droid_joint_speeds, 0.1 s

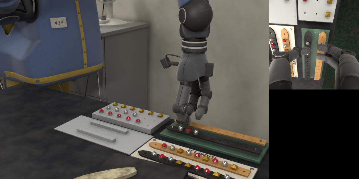R joints 118 22 -125 88 -67 25 52, 866 -139 46, 1 -1 -100, -19 98 -1, 18, tips 0 -24 163, 15 17 160, -15 17 160. Torso joints 444. Base. Camera 1313 -801 396, -66 68 -32, 72 70 0

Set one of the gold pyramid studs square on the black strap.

[0.10, 0.15, 0.04, 0.56, 0.08, -0.17, 0.01, 0.91, 0.000, 0.000, 0.000, 0.000, 0.000, 0.000, 0.000, 0.000, 0.000, 0.018, 0.000, 0.000, 0.00]
